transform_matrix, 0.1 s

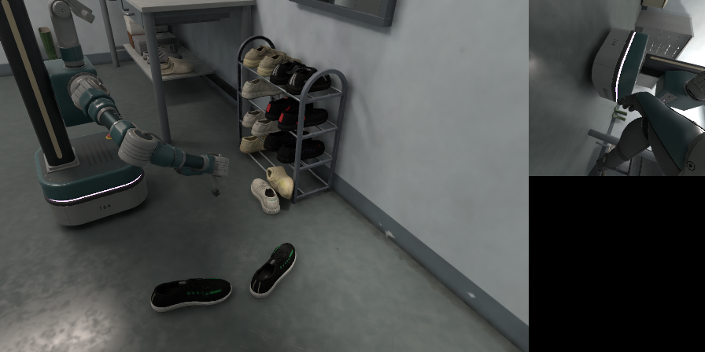R 363 -299 216, 32 82 -48, -93 37 0, 96, tips 15 -14 122, 21 108 123, 4 108 124, -13 109 121, -28 106 101. Base. Camera -61 -1526 1057, 45 69 -57, 85 -53 2
matrix: -0.176 -0.931 0.320 0.363 -0.443 0.365 0.819 -0.299 -0.879 0.002 -0.477 0.216; gripper: 0.096; thumb: 0.015 -0.014 0.122; index: 0.021 0.108 0.123; middle: 0.004 0.108 0.124; ring: -0.013 0.109 0.121; little: -0.028 0.106 0.101
base: 0.000 0.000 0.000

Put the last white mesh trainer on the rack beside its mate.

matrix: -0.176 -0.931 0.320 0.363 -0.443 0.365 0.819 -0.299 -0.879 0.003 -0.476 0.216; thumb: 0.015 -0.015 0.122; ring: -0.013 0.108 0.121; little: -0.028 0.107 0.101
base: 0.021 -0.044 0.026
